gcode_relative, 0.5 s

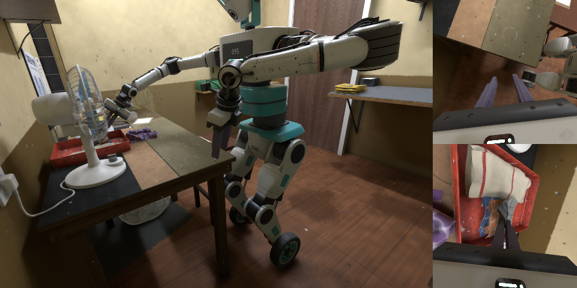R 701 -423 826, 69 0 -72, 72 0 69, 5. L 380 211 853, -1 -34 -94, -89 -43 16, 44. Base. Camera 707 748 1134, -47 -80 -38, -85 53 -6

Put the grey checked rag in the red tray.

T1 G91 G1 X6.8 Y1.1 Z-19.3 A-0.1 B-2.6 C0.0 S5.0
